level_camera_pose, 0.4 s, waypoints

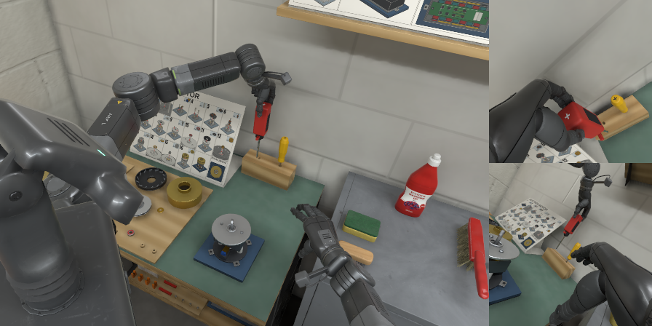R 194 716 579, -23 76 61, -16 -64 75, 96, tips 15 -12 123, 21 106 124, 4 106 125, -13 107 122, -28 104 102. L 99 567 952, -1 100 2, -46 2 -89, 36, tips 17 -18 124, 23 -69 125, 7 -68 125, -10 -43 55, -22 -42 50. Base. Camera 868, 4 64 77, 100 -7 0
R549679395477576561484436575096t500500500i500500500m500500500r500500500l500500500 L525642488499600502454502411036t500500500i500500500m500500500r500500500l500500500 B500500500

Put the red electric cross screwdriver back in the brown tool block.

R548679395 L528645497500600503455503411020t503458484i498520494m499521490
